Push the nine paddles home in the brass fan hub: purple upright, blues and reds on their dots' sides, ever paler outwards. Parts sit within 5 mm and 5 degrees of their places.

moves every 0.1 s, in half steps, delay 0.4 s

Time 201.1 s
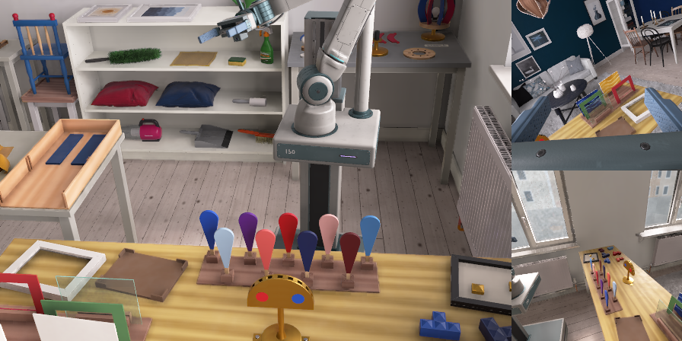C531 R463626656439506421426531559110e584601709

hold
B503500500
B512500498
B524500496
B536500494
B546500493
B554500491
B560499490
B564499490
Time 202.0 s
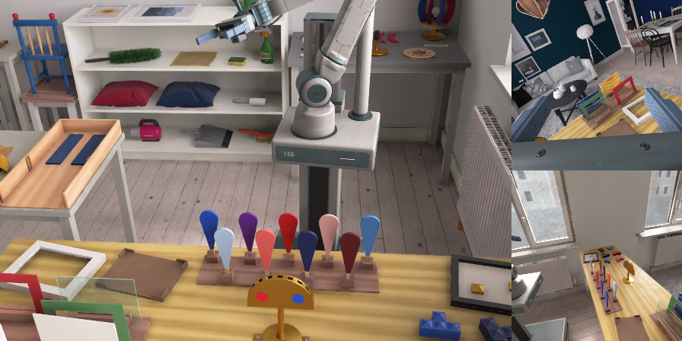C531 R461626650439506421426531560110e583601704

B565499491
B564500493
B561500492
B556500492
B548499491
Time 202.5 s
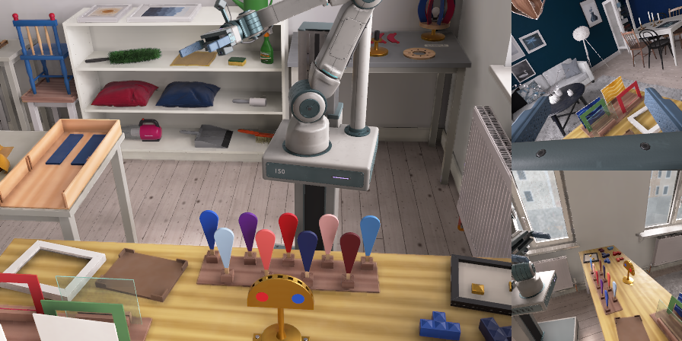C531 R451626622436506423428531562110e575601674

B538500494
B527500497
B516500499
hold
hold
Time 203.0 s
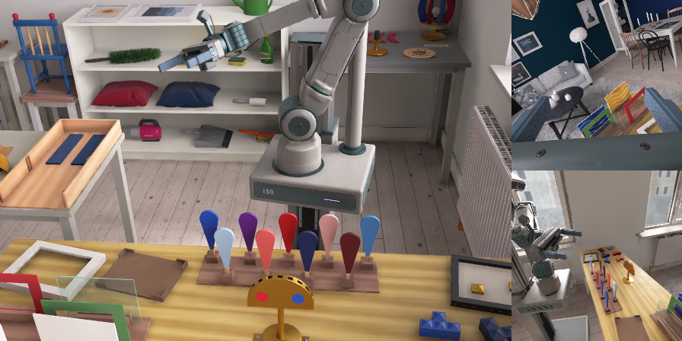C531 R440626596434506425430531565110e565601643

hold
hold
hold
hold
R499502496505498503487
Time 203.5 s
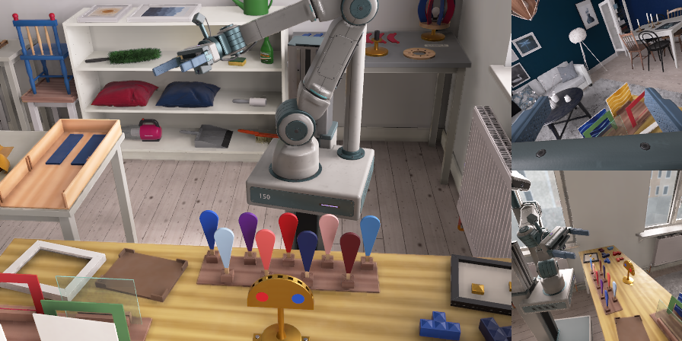C531 R438626591433506426430531565110e563601635

R501506492509496507474
R500508486514492510500
R501510484520490511486
R503512479525488516500
R504514475528484520487
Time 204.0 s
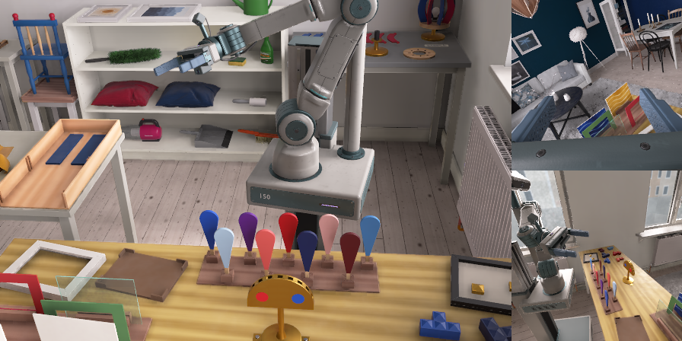C531 R438626590434507425429528565085e563601635

R504514473528482520500
R502514475528482520487
R504512477528482522500
R506512477526482522487
R506510475524482521500
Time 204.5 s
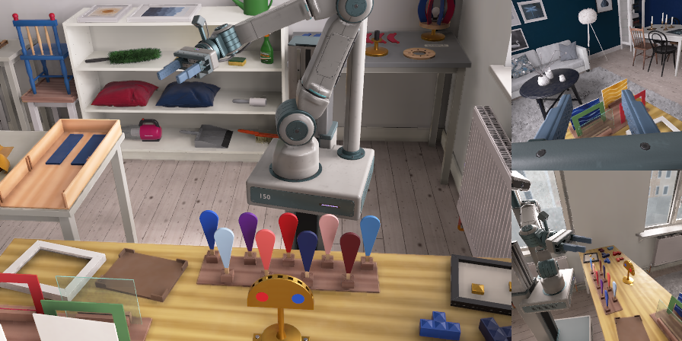C531 R439629585441514420420504560057e559600635

R506510477524480521500
R507510479524480522500e483494495
R507510479524480522500e485494492
R507510479524478522500
R507510479522478523500
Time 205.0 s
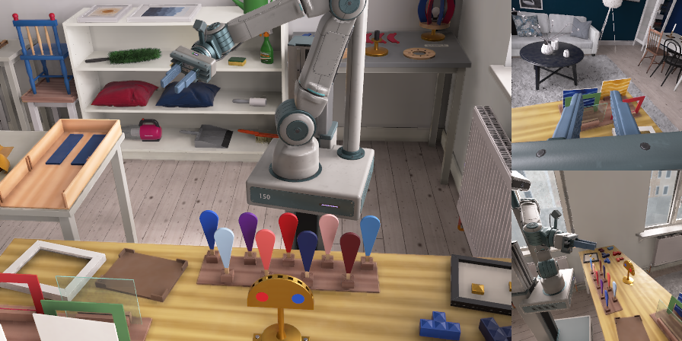C531 R440632578451524416413474543031e554598636

R507510479522478523500
R509508480520478523500
R509508480520476523500
R509508482520476523500
R509508482518476523500
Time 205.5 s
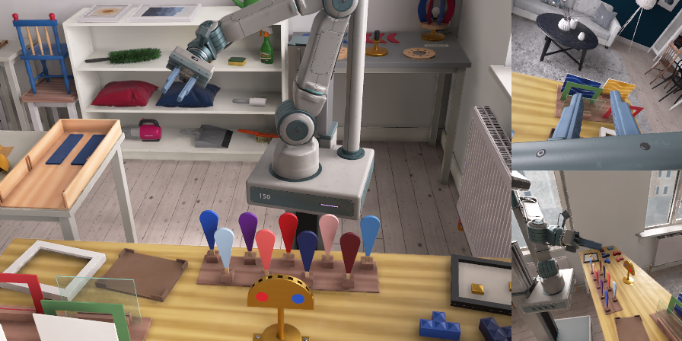C531 R442635572462533414416449517031e550596635

R511508482518476523500
R509508482518476523500
R509508482516474524500
R511508482516474522500
R512508484516474522500
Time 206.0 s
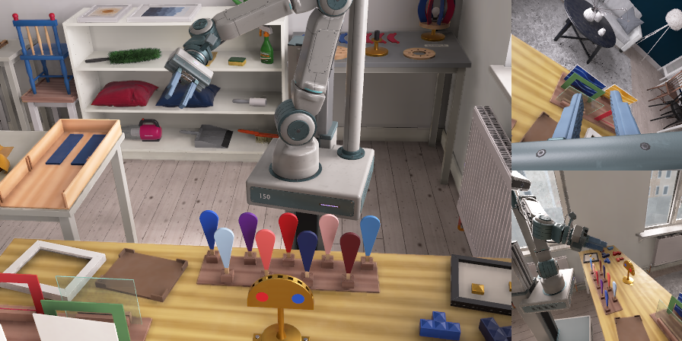C531 R445638567473542413429431489031e545595636

R512508486516472524500
R510508486514472524500
R510510486514472522500
R512508484512472522500
R512508486512472522500
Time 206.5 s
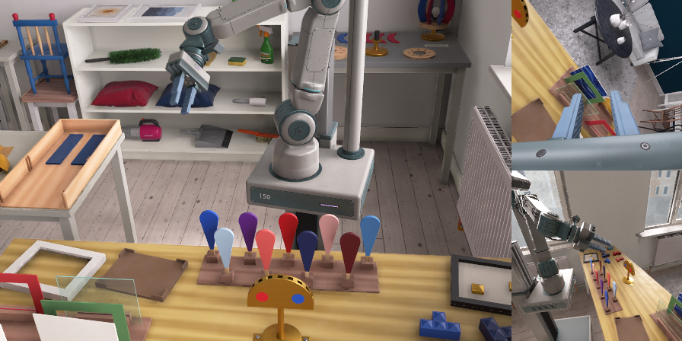C531 R448640562483551416452421462031e541594636

R512510488512472522500
R510510488512470522500
R512510488512470522500
R512510488509470521500
R512512488509470521500
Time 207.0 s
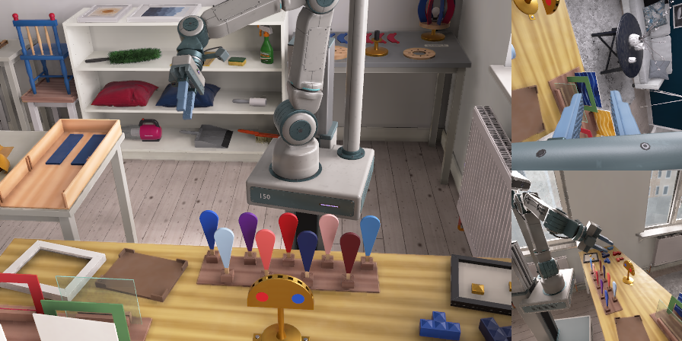C531 R451642558493559419482420443031e536593636

R511512490509470521500
R511512490509468521500
R511512490507468521500
R511514490507468519500
R513514492507468519500
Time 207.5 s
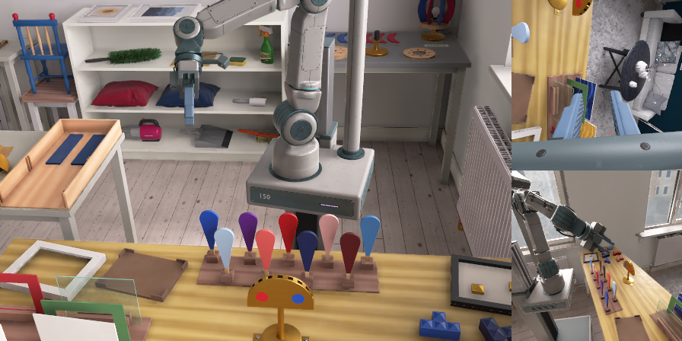C531 R454645555502566425516426435031e532592635

R513516492507468519500
R511516492505468519500
R511516492505468519500
R509518492505468519500
R511518492505466517500
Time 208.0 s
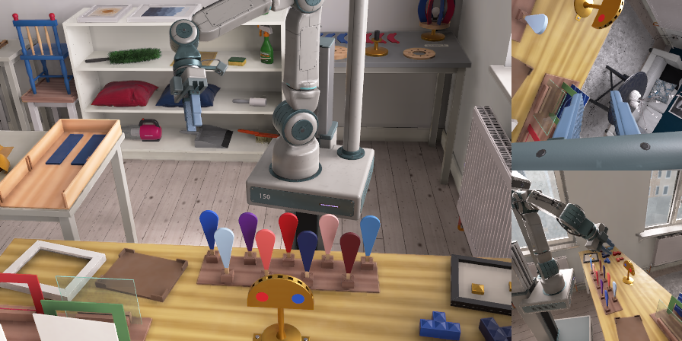C531 R457649553511573432548436440031e527592634

R511520492505466517500
R511520492505466517500
R511520494503466518500
R511522494503466516500
R509524494505466515500
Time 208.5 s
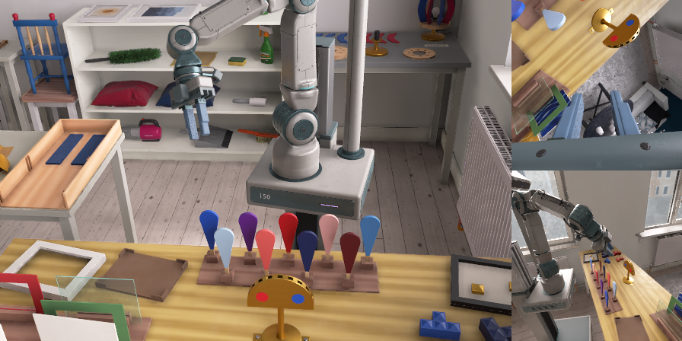C531 R460654550517578440575450456031e523591633

R507526495505464515500
R510526496503464516500
R510526496502466514500
R509528494502466514500
R509530494502464514500
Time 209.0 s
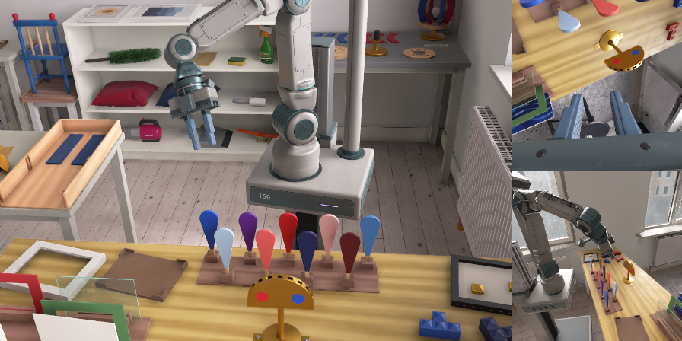C531 R462660549522584450592465482031e518592631

R509530494502464514500
R508530497500464514500
R508534497500464512500
R508532497502466510500
R506520497501478506500
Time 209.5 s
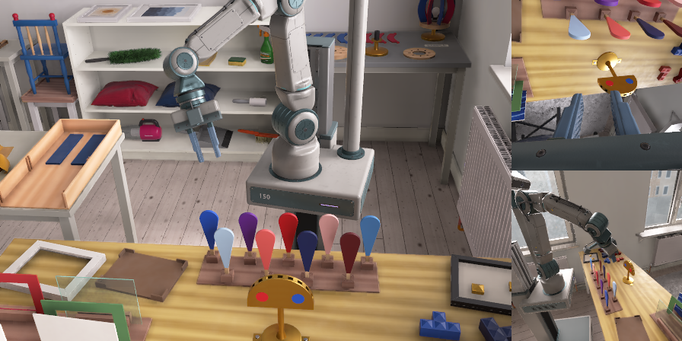C531 R465668547526588460597478514031e513592628

hold
hold
hold
R502514498501486506500
R506530497502470510500
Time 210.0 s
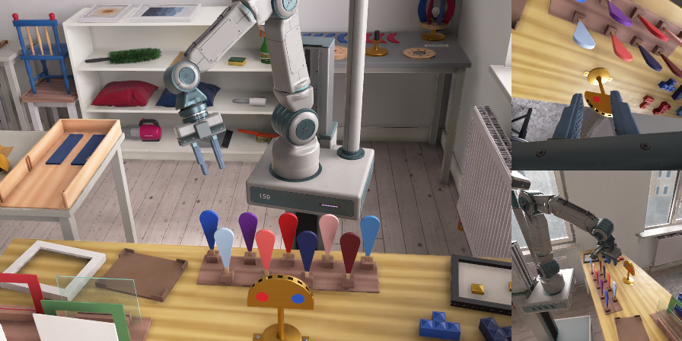C531 R467675546528590467591486539031e509593625

R507538495500462510500
R507538495500462510500e472506490
R508538497500462510500
R506538497500464510500
R507540495501464508500
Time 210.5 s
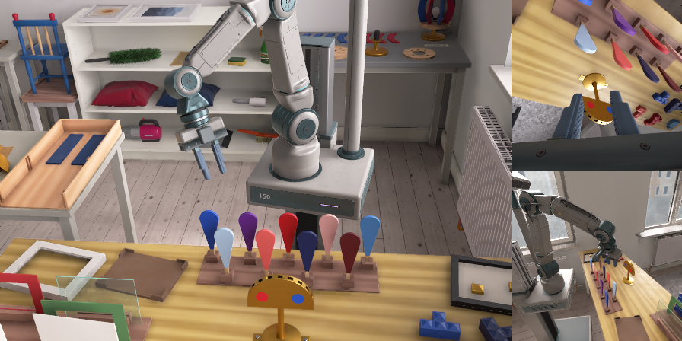C531 R468679546528592472585490552031e507593624

R508542497501462508500
R506542497499462508500
R506542497499462508500
R505542495501462508500
R505544495501462506500
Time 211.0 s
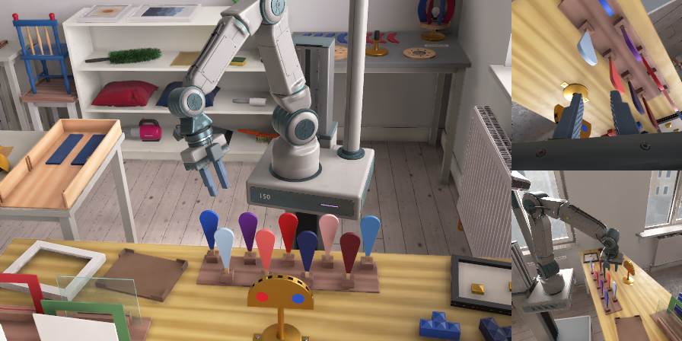C531 R470690545528594482562496578031e500595620

R505542495499464506500
R506538497499468506500
R504530497501474504500
R502524498500478502500
R502518498500484502500
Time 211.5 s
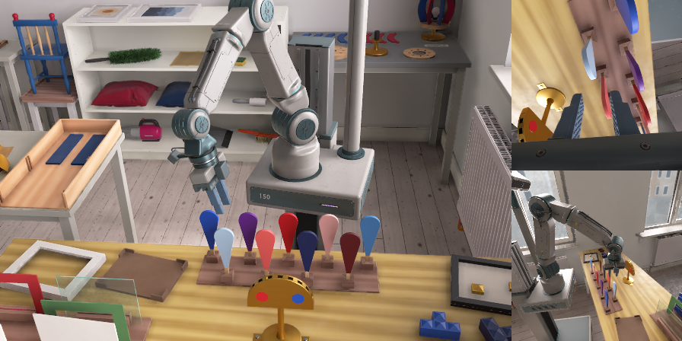C531 R471702543526596492531499595031e492598614

R502510500500492502500
hold
R500500500500498500500
hold
R500500500
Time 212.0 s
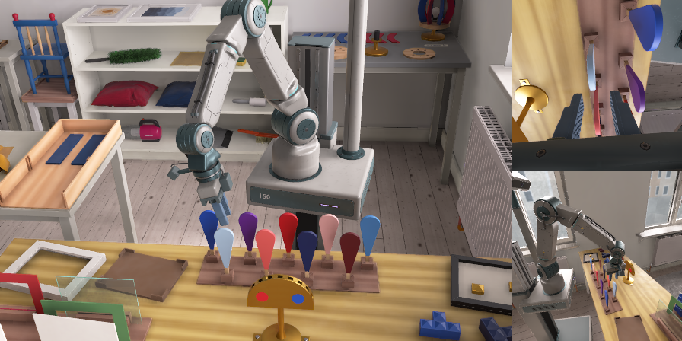C531 R472709543524597498510500599031e488601610

R500504500
R497522496500502500500
R497542494
R497564494500502502500
R499576496
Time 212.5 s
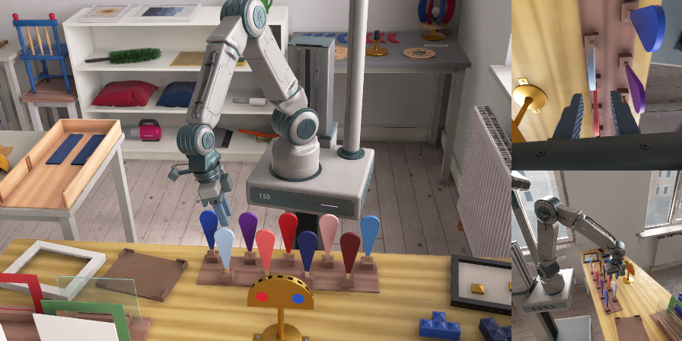C531 R472709543524597498509500600031e487601609

R500570498
R500556500498502500488
R500534500
R500518500500500500500
hold
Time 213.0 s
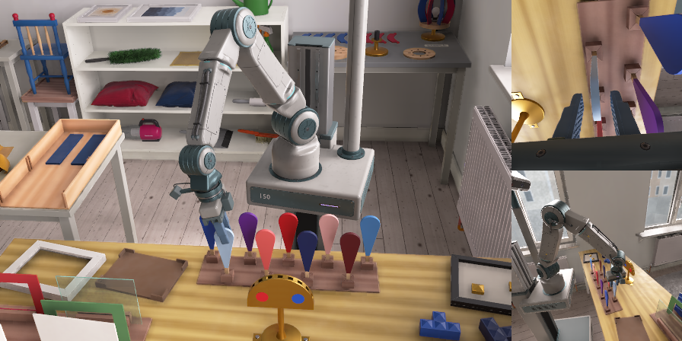C531 R471724541523597498511499599031e481606604

hold
R500498500500500500481
R500500500
hold
hold
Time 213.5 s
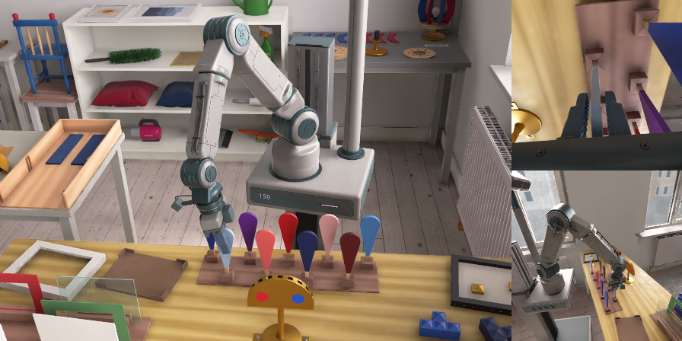C531 R471731541523597497511500599019e477610600

R500498500
R500486500
R500468500
R500448500
R502436500
R515434492501500504500
R530438483502500510500
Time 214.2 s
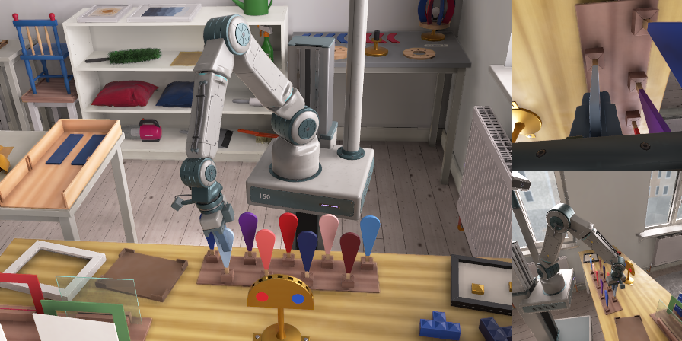C531 R471730541524597498511500599007e477609601

R548446474503500518500
R561452466502500522500
R572460458502500526500
R581466452503500530500
R587476448504500536500
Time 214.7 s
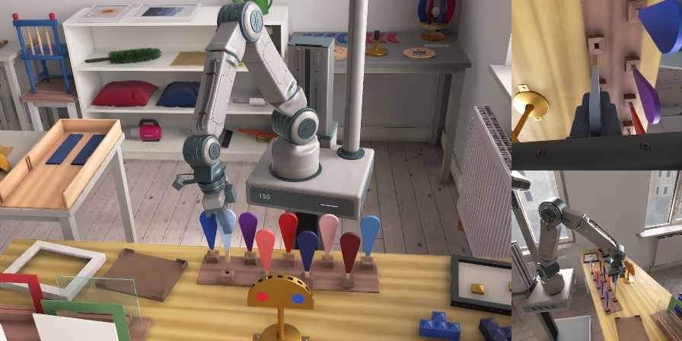C531 R474714540520598498511500599007e487602606

R589484447504500538500
R589494447504500538500
R586502446504500538500
R588506445502500538500
R588508445502500538500
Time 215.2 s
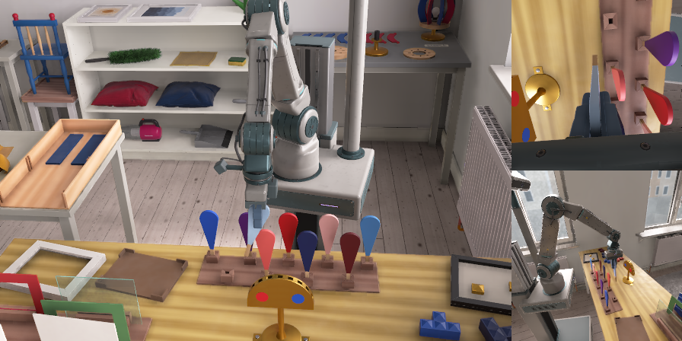C531 R495703528494600500511500599007e504599602

R588510445504500540500
R586514442504500540500
R585516438504500538500
R581518438502500538500
R573520438502500536500
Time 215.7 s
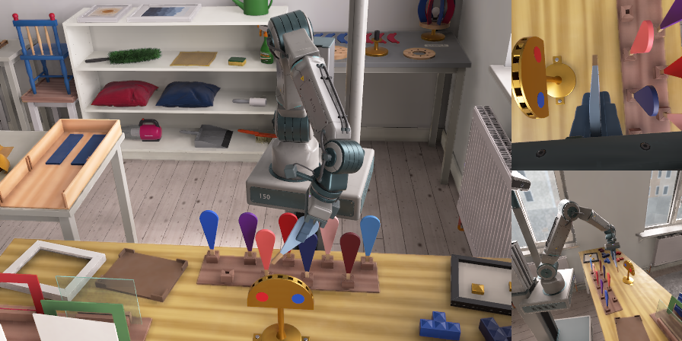C531 R519704513459591504511500599007e517607583

R564522435503500534500
R551522439503498530500
R536520446502498524500
R519518456501500518500
R505516467502500514500
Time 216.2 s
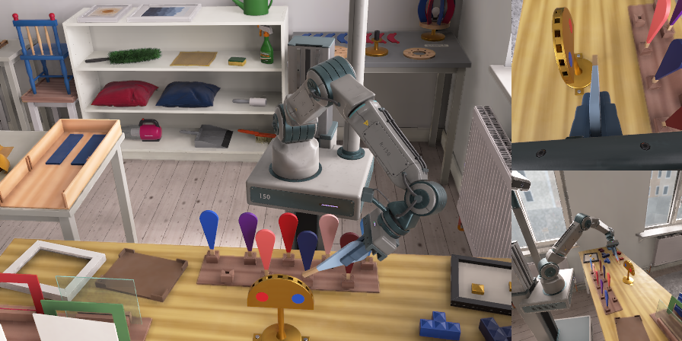C531 R541708497430571508512501599007e541630561

R493510481
R489506496
R488502502
hold
hold
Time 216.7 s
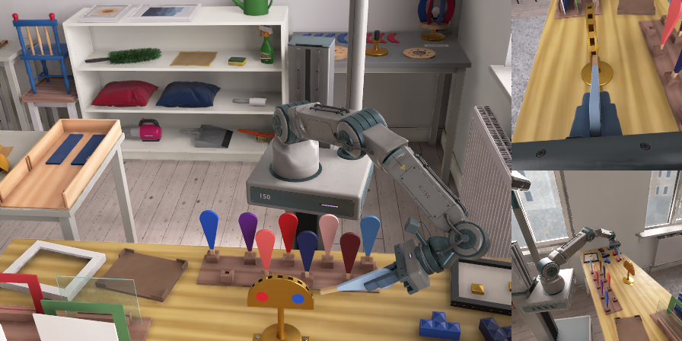C531 R550713484416554510512500599007e557657551

hold
R494506503499500504500
R489512508499500506500
R489512506501500506500
R488506504
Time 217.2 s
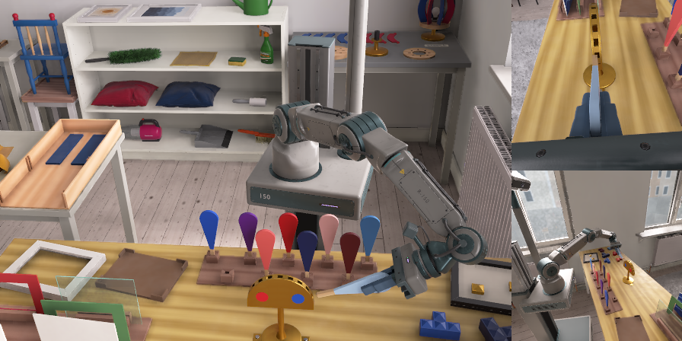C531 R548714483416554510511500599007e556657551

R484506503
R480504503
R474506502
R468508503
R472508502500502500500
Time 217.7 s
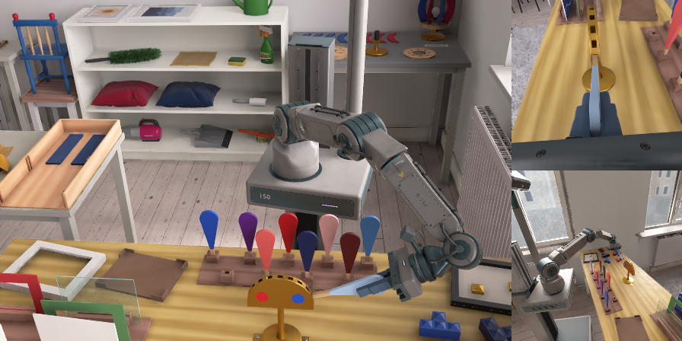C531 R546717484414550510511501599007e556657551

R480504501
hold
hold
hold
R490502502
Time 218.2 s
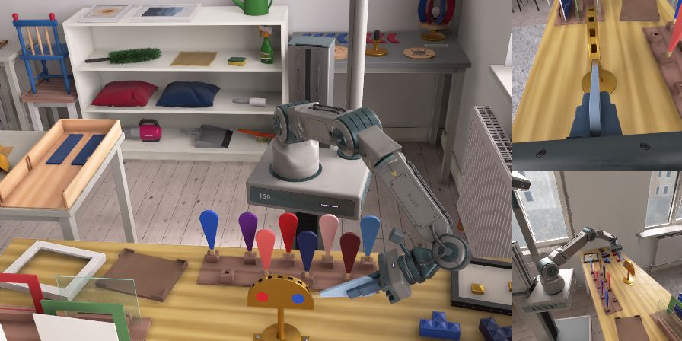C531 R541718485414551510512501599007e553654551

R484504503
hold
hold
hold
R494500499
R500498500
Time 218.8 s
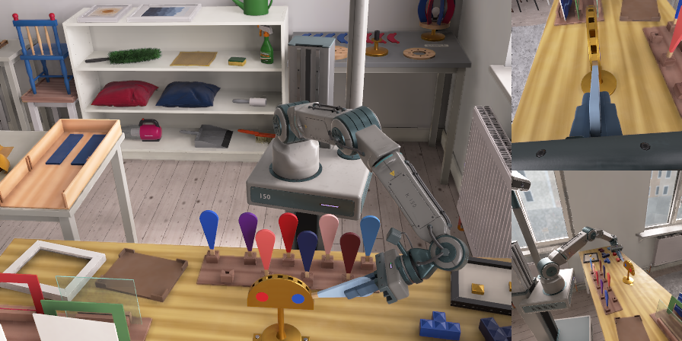C531 R540719485414551509511501599007e552653551

R500498500
hold
R500498500
hold
R500500500500500502524
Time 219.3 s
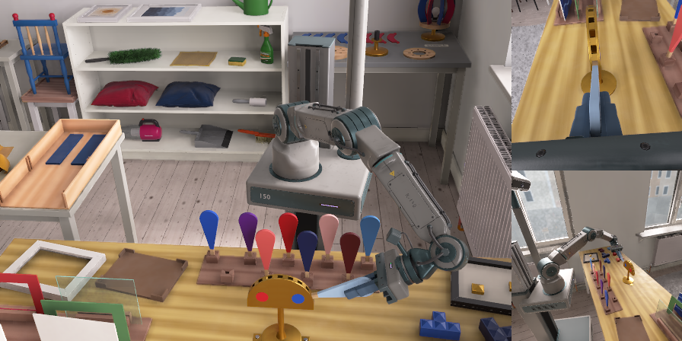C531 R540719485415551510512501599007e552654551

hold
hold
hold
R502498502
R512494500
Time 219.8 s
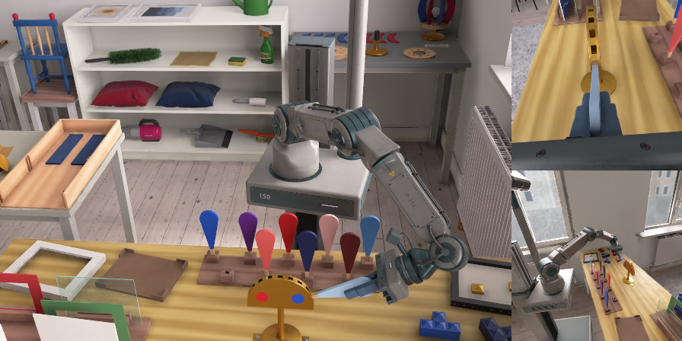C531 R540718485415551510512501599019e552654551

R526490498500500498500
R536486494499500494500
R542482495498500488500
R546478495497500480500
R548474498496500474500
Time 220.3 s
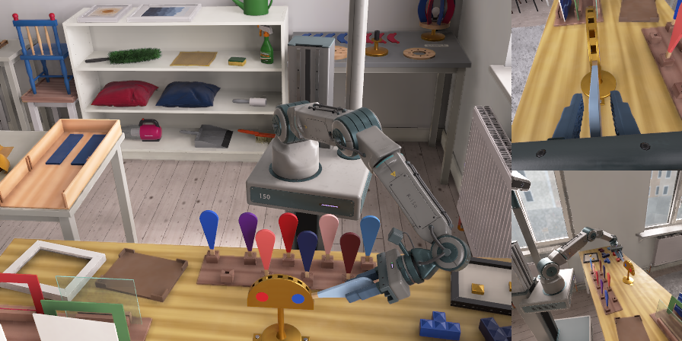C531 R541718485414550510512501599031e553654551

R548474506497500468500
R546474519496500464500
R540476534496500462500e455422523
R534476549496500460500e442410532
R527478567496500460500
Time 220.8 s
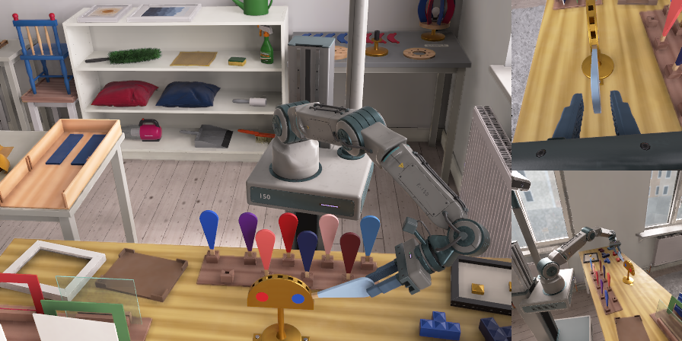C531 R553713484422562509512501599031e555653552

R527480581496500460500
R523482593496500460500
R514486601496502460500
R507490606498502460500
R505494609498500460500
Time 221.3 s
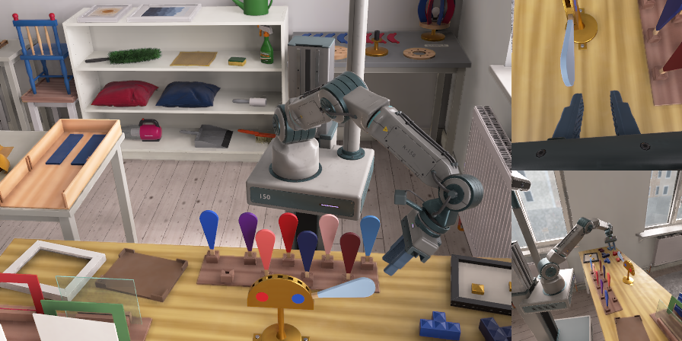C531 R563707494448585505512501599031e544632560

R503498605498500460500
R499502597498500462500
R498508585496502462500
R498510575498500464500
R498512563499500468500
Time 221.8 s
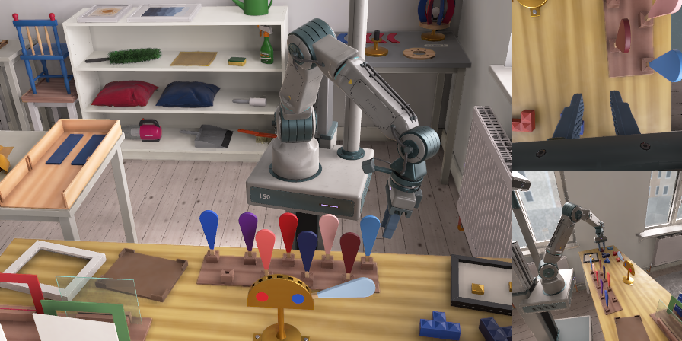C531 R567703521483598501512501599031e527608582

R498514551498500472500
R498516537498500478500
R498518527499500484500
R500520514
R501520506
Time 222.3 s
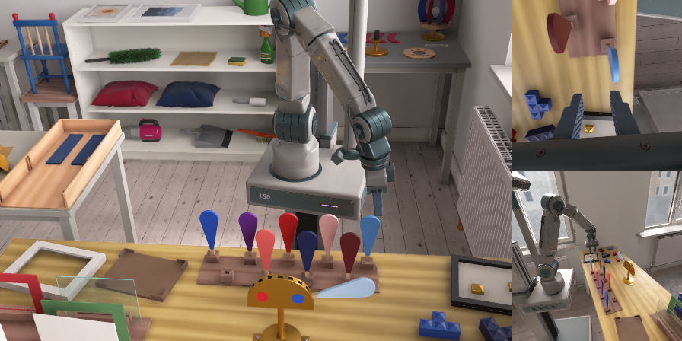C531 R567705544516599498513500599031e518596605

R502512502
R500504498
hold
hold
R500500500
